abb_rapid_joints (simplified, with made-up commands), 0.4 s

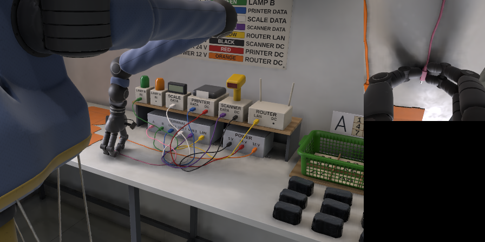R joints 89 15 -118 109 -57 -9 -1, 593 68 3, -2 11 -99, -100 -2 2, 8, tips 0 -17 159, 15 15 159, -15 13 161. Torso joints 781. Base. Camera -550 -763 662, 85 39 -35, 42 -91 0
MoveAbsJ [88.8,15.0,-118.4,109.0,-56.6,-9.1,-0.6], v10, fine, tool0;
g_MoveTo 7.9;
Set_thumb [0.0,-16.6,158.7];
Set_index [15.2,14.6,159.2];
Set_middle [-15.2,12.9,160.6];
Set_torso [780.8];
Set_base [0.0,0.0,0.0];

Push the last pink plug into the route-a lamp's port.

MoveAbsJ [88.7,15.1,-118.5,108.9,-56.5,-9.1,-0.8], v10, fine, tool0;
g_MoveTo 0.0;
Set_thumb [0.0,-6.8,153.0];
Set_index [15.2,6.6,156.1];
Set_middle [-15.2,3.3,155.7];
